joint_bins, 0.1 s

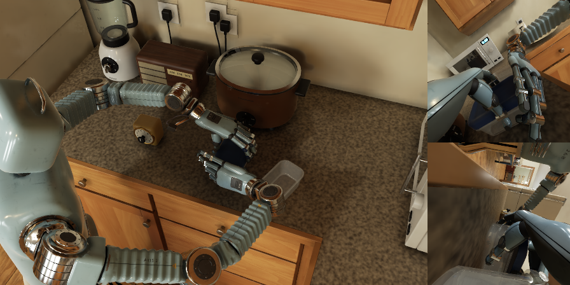R joints 59 28 -45 54 -51 75 22, 558 70 28, 54 70 -47, -79 61 1, 71, tips 20 43 131, 31 131 133, 9 132 130, -16 190 106, -43 176 76. L joints 44 57 -35 102 77 -45 -3, 575 90 71, 3 -16 -99, -70 71 -13, 102, tips 16 -31 127, 25 -149 126, 6 -149 127, -12 -150 122, -28 -141 106. Torso joints 413. Camera 240 -713 1145, 21 61 -76, 92 -39 -5

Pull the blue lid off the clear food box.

128 128 128 128 128 128 128 134 128 128 128 128 128 128 128 128 128 128 128 128 128 128 128 129 128 128 128 128 127 128 204 128 128 128 128 128 128 128 128 128 128 127 129 128 128 128 128
